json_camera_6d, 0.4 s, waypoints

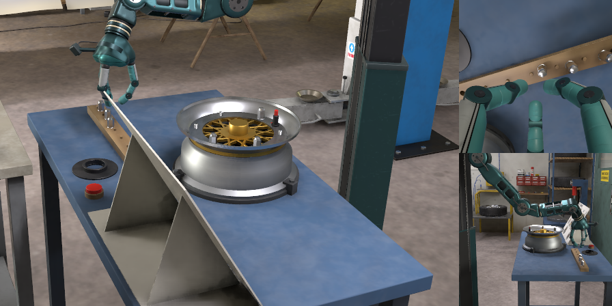R -284 -135 1871, -8 91 41, 38 -36 85, 24, tips 0 -20 153, 17 10 153, -17 10 153. Base. Camera 813, 4 -90 -44
{"arm": {"position": [-0.284, -0.135, 1.871], "rotation": [-0.921, -0.229, 0.315, 0.381, -0.355, 0.854], "gripper": 0.024, "thumb": [0.000, -0.020, 0.153], "index": [0.017, 0.010, 0.153], "middle": [-0.017, 0.010, 0.153]}, "base": [0.000, 0.000, 0.000]}

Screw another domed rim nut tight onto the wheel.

{"arm": {"position": [-0.293, -0.110, 1.896], "rotation": [-0.918, -0.207, 0.337, 0.393, -0.387, 0.834], "gripper": 0.024, "thumb": [0.000, -0.020, 0.153], "index": [0.017, 0.010, 0.152], "middle": [-0.018, 0.010, 0.153]}, "base": [0.000, 0.000, 0.000]}
